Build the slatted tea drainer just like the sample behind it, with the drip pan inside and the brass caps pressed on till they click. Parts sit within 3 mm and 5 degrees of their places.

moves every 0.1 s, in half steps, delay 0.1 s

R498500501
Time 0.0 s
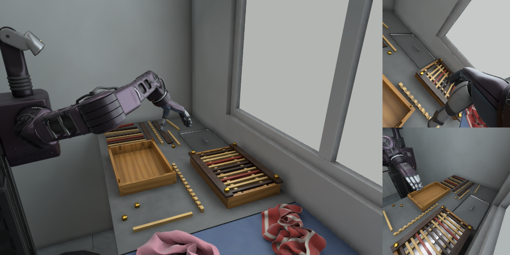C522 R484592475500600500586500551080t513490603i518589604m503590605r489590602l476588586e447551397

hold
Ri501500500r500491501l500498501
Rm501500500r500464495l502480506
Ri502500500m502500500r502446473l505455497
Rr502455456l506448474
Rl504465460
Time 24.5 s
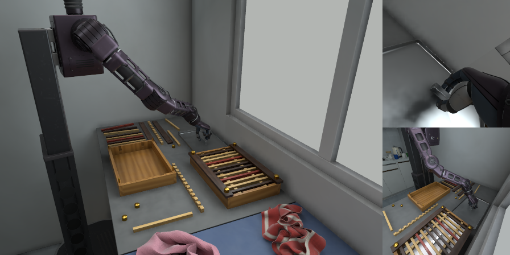C522 R514648568500600500593500537023t513522605i520558605m505558606r492534555l482533550e462573507

Rt500505500i500495500m500501500
R496498501t500505500i500495500
Rt500505500i500501500m500501500
Rt500505500
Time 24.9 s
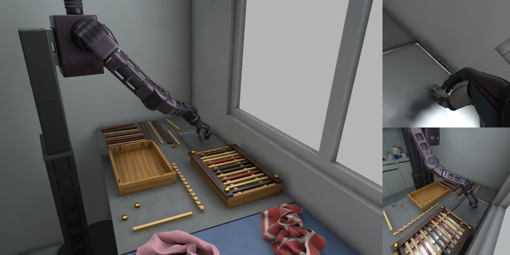C522 R514647568500600500593500536015t513528605i520554606m505557605r492534555l482533550e462573507

Rt500503499i500497499m500498499
Rt500508497i500493499m500495499r500500499l501500499
Rt501513495i499490498m500493498r500500497l501500498
Rt501514494m499493498
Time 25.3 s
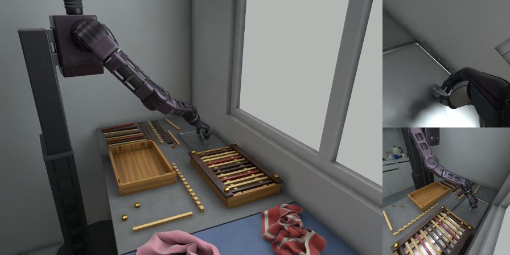C522 R514647568500600500593500536011t513531604i520554606m506555605r492534555l482533550e462573507

Rt501515494i498491497l501500498
Ri499491497r500500498l500500498
Rr500500498
Rt502514495r500500498l500500498
Rr500500498l501499499
Ri499493498
hold
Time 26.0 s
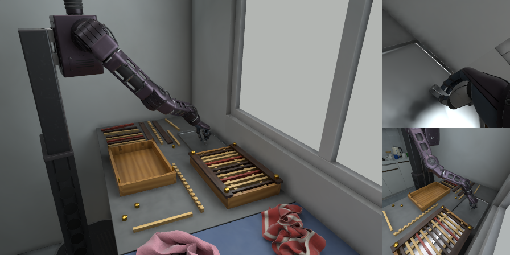C522 R514648568500600500593500536009t513531604i521553606m505554604r492534550l483532546e462573507

hold
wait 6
R498482501
R498460501
R500430500
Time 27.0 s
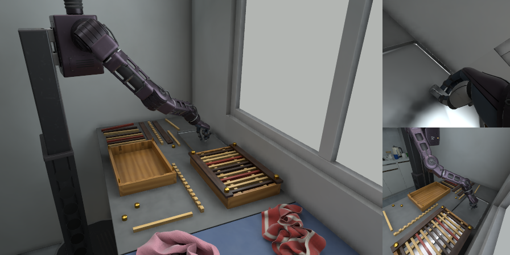C522 R514646568500600500593500537009t513531604i521553606m505554605r492534550l483532546e462573507

R496406498
R484394487e529480440
R467400474e525482431
R445428453e510492420
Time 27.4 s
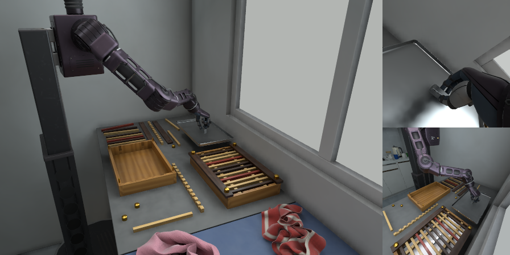C522 R513628567501600500593499536009t513531604i521553606m505554605r492534550l483532546e466571497

R425458435e491502411
R415484425e477506408
R411494423500500503500e471504410
R411500423e469500414
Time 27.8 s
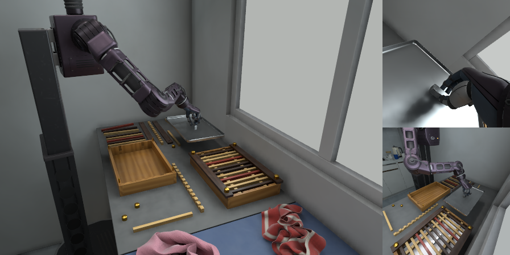C522 R499621554501600500593499537009t513531604i521553606m505554605r492534550l483532546e465571481

R411500423e467496415
R411500423e467492418
R413500425e466486421
R411500423e465482422
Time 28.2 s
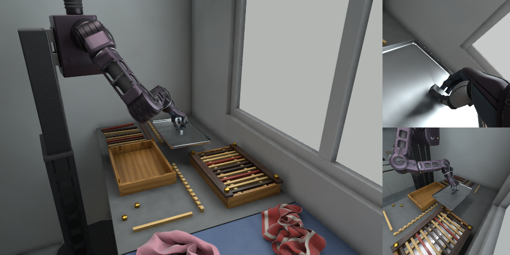C522 R482621539500600500593500537009t513531604i521553606m505554605r492534550l483532546e459570465

R413500425500498500500e463478426
R413500425e462474429
R414500423e463468433
R415498425e466464438
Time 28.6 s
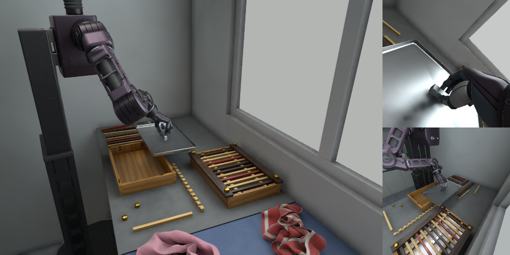C522 R465621524500600500593500537009t513531604i521553606m505554605r492534550l483532546e451566450

R415500425e463462441
R414500426e448466441
R419502430e434468441
R436518447e434480456
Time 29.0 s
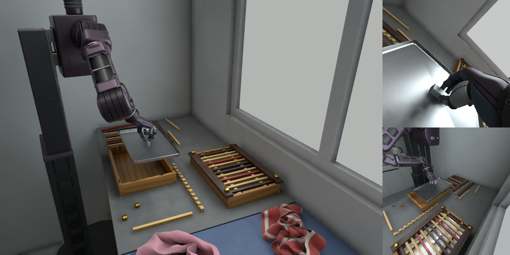C522 R448621509500600500593500537009t513531604i521553606m505554605r492534550l483532546e443559438

R459538466e448494475
R481546484
R495542496
R501524502
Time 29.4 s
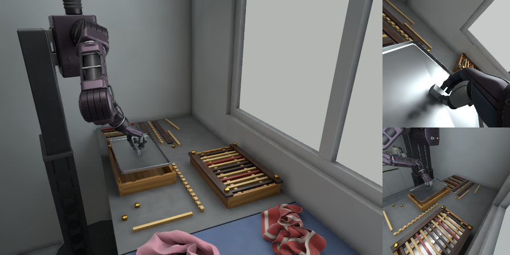C522 R440628502500600500593500537009t513531604i521553606m505554605r492534550l483532546e432558432

hold
hold
hold
R500498503
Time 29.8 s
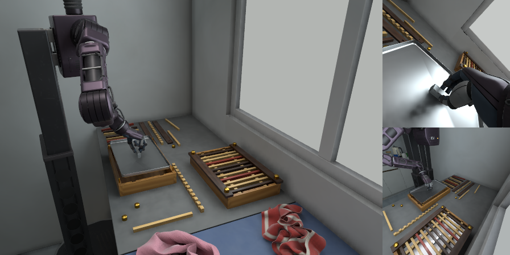C522 R440630502500600500593500537009t513531604i521553606m505554605r492534550l483532546e431559432

hold
R501500504
hold
hold
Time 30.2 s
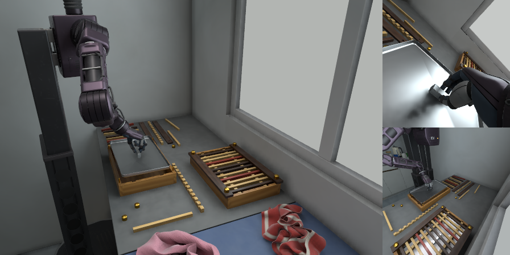C522 R441631503500600500593500537009t513531604i521553606m505554605r492534550l483532546e431559433

hold
R501498502
R506498501 B499501500
R510498500 B497503500
R512498499 B495505500
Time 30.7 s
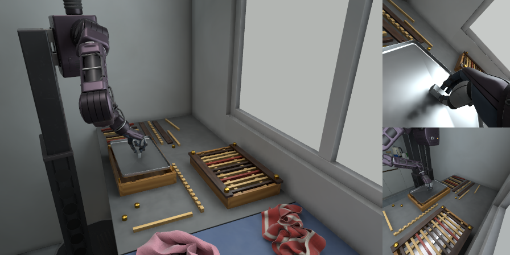C522 R441631503500600500593500537009t513531604i521553606m505554605r492534550l483532546e431559433

R513496498 B494506500
R518496497 B493507500
R524498495 B492508500
R528498495 B491509500
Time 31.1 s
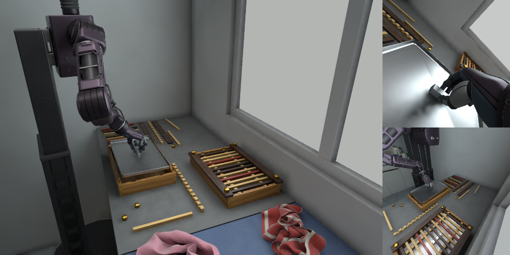C522 R440630503500600500593500537009t513531604i521553606m505554605r492534550l483532546e430558433

R528498495 B491510500
R530498494 B490510500
R533498494 B489511500
R534498493 B488511500
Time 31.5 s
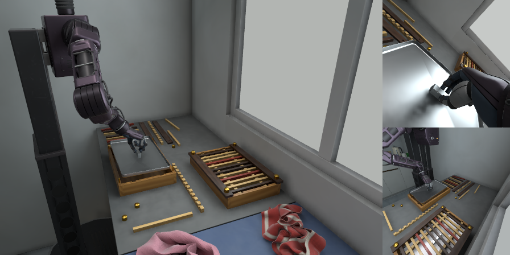C522 R441631503500600500593500537009t513531604i521553606m505554605r492534550l483532546e428555434

R534498493 B489512500
R533498494 B489512500
R534498493 B489512500
R533496494 B489511500
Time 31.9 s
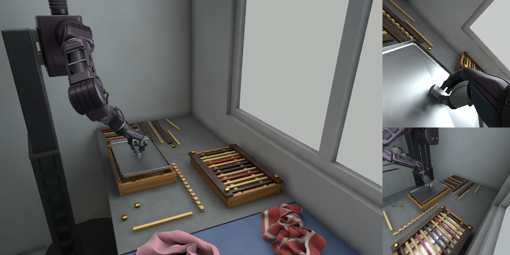C522 R441631503500600500593500537009t513531604i521553606m505554605r492534550l483532546e424552435

R530496494 B490510500
R528498495 B491509500
R525498494 B492508500
R522498497 B492507500
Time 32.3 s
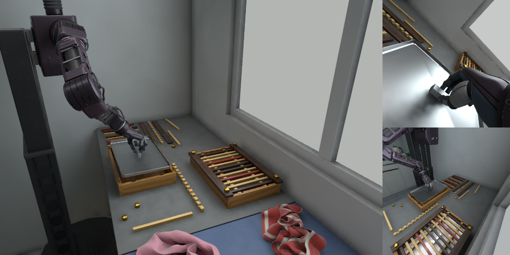C522 R441631503500600500593500537009t513531604i521553606m505554605r492534550l483532546e421550437

R518498497 B493506500
R513498498 B495505500
R510498500 B497504500
R508498501
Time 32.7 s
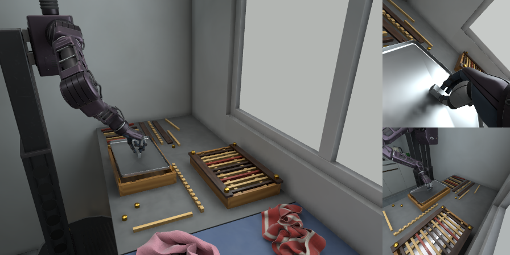C522 R441630502500600500593500537009t513531604i521553606m505554605r492534550l483532546e419548437

hold
hold
hold
hold
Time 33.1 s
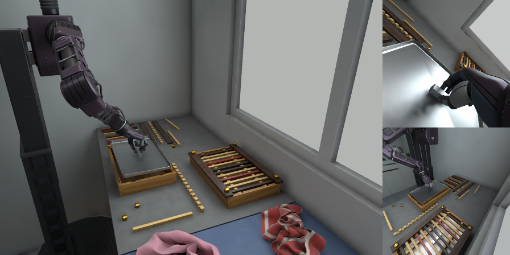C522 R441631502500600500593500537009t513531604i521553606m505554605r492534550l483532546e419548438

hold
hold
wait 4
R498506501501502494500
R497514502500502490500
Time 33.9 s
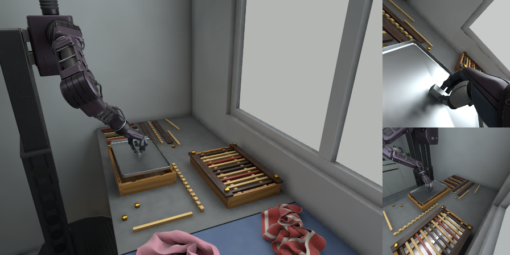C522 R441630502500600500593500537009t513531604i521553606m505554605r492534550l483532546e419548438

R497518502
R498516501499502496500
R500514503
R500514503
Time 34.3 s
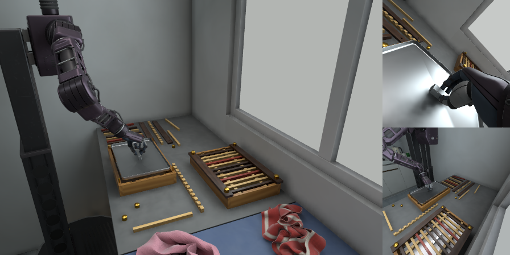C522 R441634502504600500593496536009t513531604i521553606m505554605r492534550l483532546e416551438

R500518503
R498522501
R498526501
R498528501
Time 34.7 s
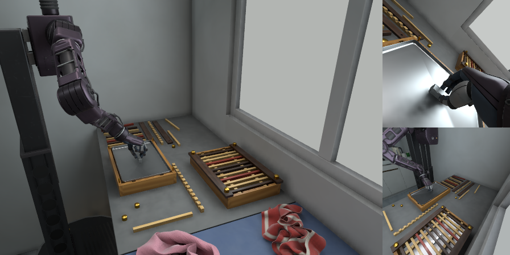C522 R441638502505600500593495536009t513531604i521553606m505554605r492534550l483532546e414554440

R500526503
R500520503
R501516502
R501512502
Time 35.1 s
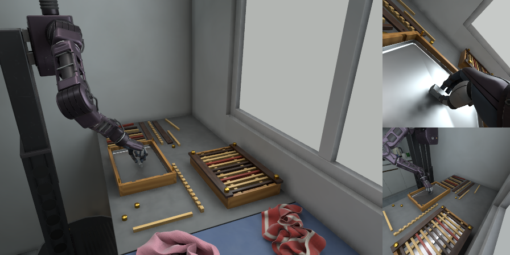C522 R441643502505600500593495536009t513531604i521553606m505554605r492534550l483532546e412558441

R500506503
R500502503
hold
hold
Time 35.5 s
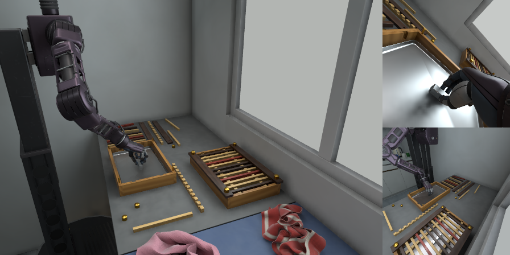C522 R441645503505600500593495536009t513531604i521553606m505554605r492534550l483532546e412559442

hold
R500498500t501507498i499496499m500497499
Rt501500500i500500501m500499500
Rt500498500i500502500m500502500
Rt500496500i500504500m500504500
Rt500491500i500507499m500508500r500500501l500500501
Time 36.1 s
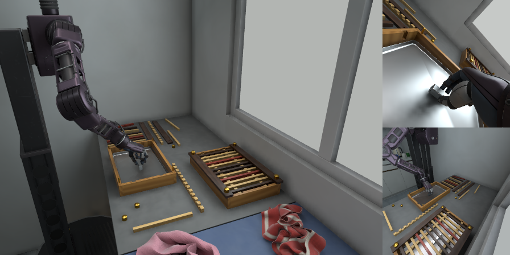C522 R441645502505600500593495536012t513530605i521554607m505555605r492534550l483532546e412559442

Rt500491500i500505499m500506500r500500502l500500503
Ri499502499m500501500l500500502
Rr500500502
R500500503r500500502l500500501
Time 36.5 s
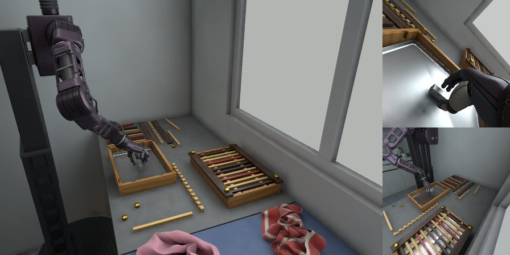C522 R441645502505600500593495536026t513521605i521560605m505561605r492533552l483532548e412559442

hold
R500492503r500500502l500500501
R500480503
R498472501l500500501
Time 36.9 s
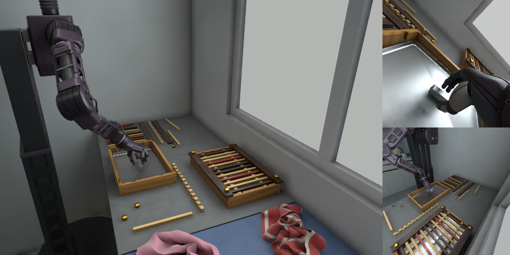C522 R441644503505600500593495536026t513520604i520559605m505559605r492533554l482532549e412559442

R498470501r499500501
R498476501l500501501
hold
hold
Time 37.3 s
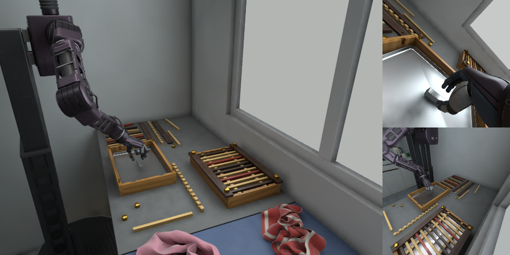C522 R441639502505600500593495536026t513520604i520559605m505559605r491533555l482532550e413556440

hold
hold
R501500504e480506497
Re451518493
Re428526492
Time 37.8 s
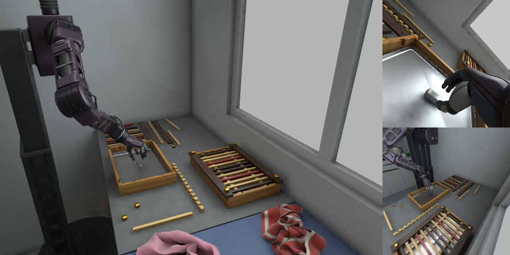C522 R441639503505600500593495536026t513520604i520559605m505559605r491533555l482533550e412556440

Re416530496
Re412532503
Re409534513
Re410534522
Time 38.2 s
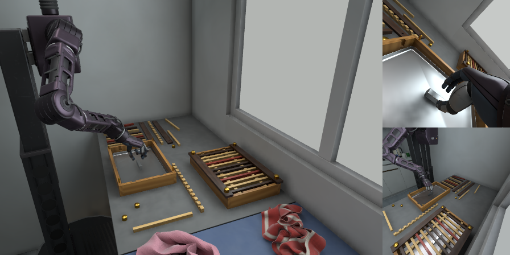C522 R441639503505600500593496536026t513520604i520559605m505559605r491533555l482533550e397562439

Re413534529
R501500502e416536537
Re421534544
Re424534551
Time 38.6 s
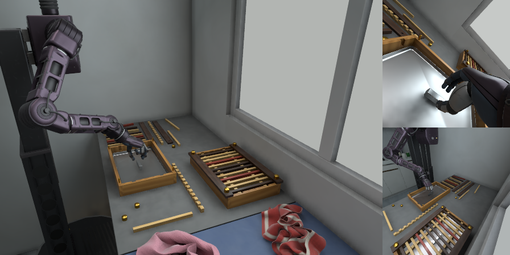C522 R441639503505600501593495536026t513520604i520559605m505559605r491533555l482533550e380568445

Re428532558
R498500501e447526550
Re472514530
hold
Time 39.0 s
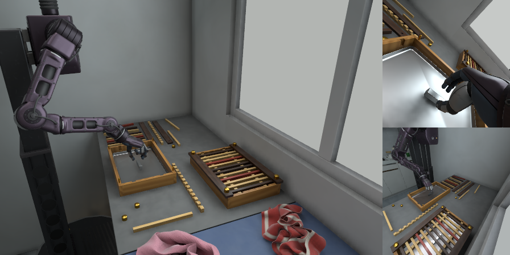C522 R441639502505600501593495536026t513520604i520559605m505559605r491533555l482533550e367575455

hold
hold
hold
R506482501
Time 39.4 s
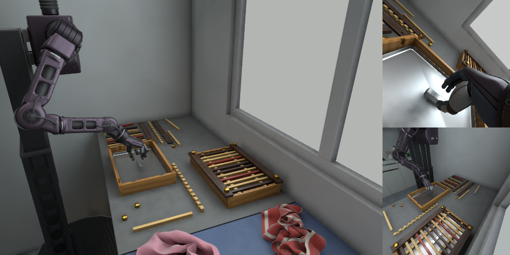C522 R441639502505600500593495536026t513520604i520559605m505559605r491533555l482533550e365575457

R515464494
R541456478
R568458462500498503500
R591470448
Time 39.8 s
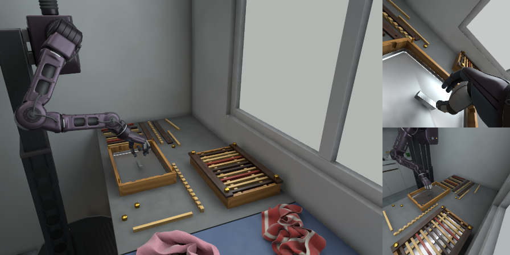C522 R446633499505600500593495536026t513520604i520559605m505559605r491533555l482533550e368574453

R598482441500500503500
R601490438500500503500
R598496441500500503500
R598500441
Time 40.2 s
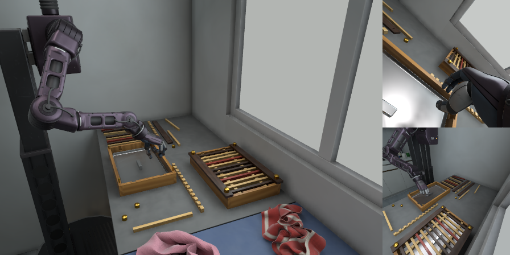C522 R465629487502600500593498537026t513520604i520559605m505559605r491533555l482533550e387567443

R596506442498500501500
R588514445500500503500
R584522448
R569536456
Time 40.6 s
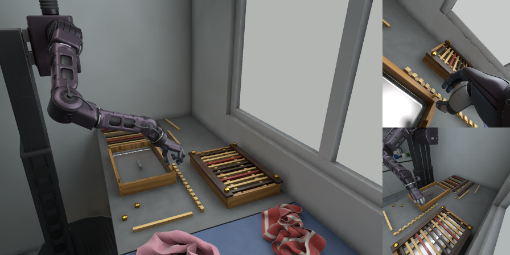C522 R483632475500600501593500537026t513520604i520559605m505559605r491533555l482533550e405560440

R555548466
R532550480
R516542491
R502526499498500501500
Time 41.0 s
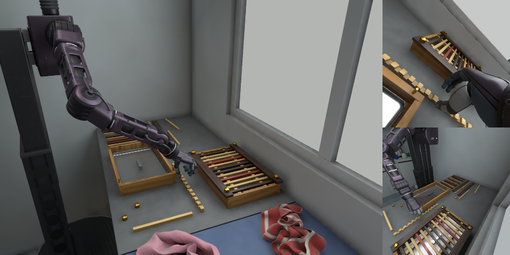C522 R493640469500600501593500537026t513520604i520559605m505559605r491533555l482533550e417559445

hold
hold
hold
hold
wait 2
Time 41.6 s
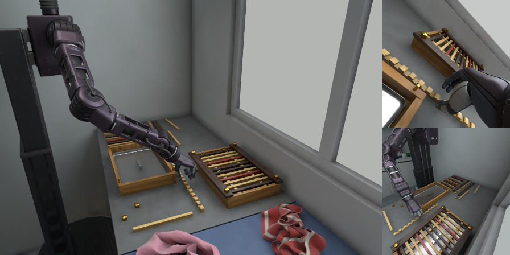C522 R493643469500600500593500537026t513520604i520559605m505559605r491533555l482533550e419561447

R497498502
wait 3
R498508504499502498500
R498518504
R496526505
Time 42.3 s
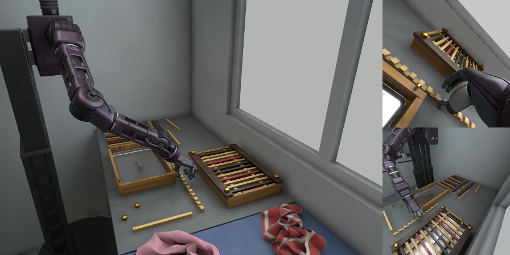C522 R493643469500600500593500537026t513520604i520559605m505559605r491533555l482533550e418562447

R498526504
R500524503
R498520501
R498512501
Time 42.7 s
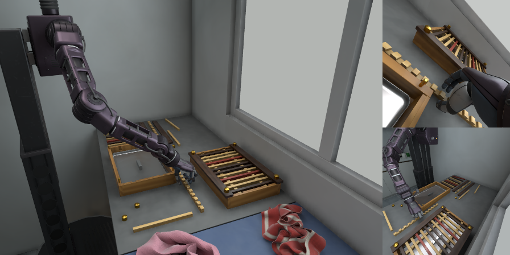C522 R493649469500600500593500536026t513520604i520559605m505559605r491533555l482533550e419565451

hold
hold
hold
Rt499504501i499498501m499497501
Rt500506500i499497500m499495499
